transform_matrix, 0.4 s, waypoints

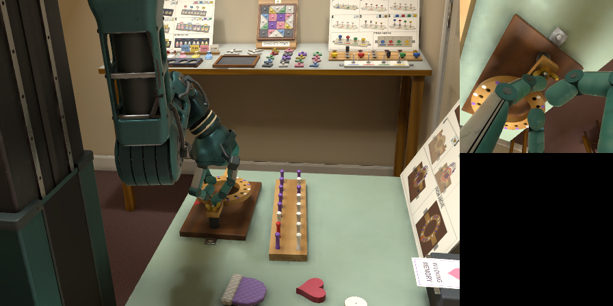R 101 292 76, -1 3 -100, -99 -12 1, 14, tips 0 6 149, 17 10 113, -17 10 113. Base. Camera 335 -643 595, -19 90 -40, 98 19 -5
matrix: 0.117 -0.993 -0.010 0.101 -0.993 -0.117 0.025 0.292 -0.026 0.007 -1.000 0.076; gripper: 0.014; thumb: 0.000 0.006 0.149; index: 0.017 0.010 0.113; middle: -0.017 0.010 0.113
base: 0.000 0.000 0.000

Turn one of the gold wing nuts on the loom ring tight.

matrix: 0.105 -0.995 0.005 0.110 -0.995 -0.105 0.002 0.280 -0.001 -0.005 -1.000 0.071; gripper: 0.024; thumb: 0.000 -0.022 0.161
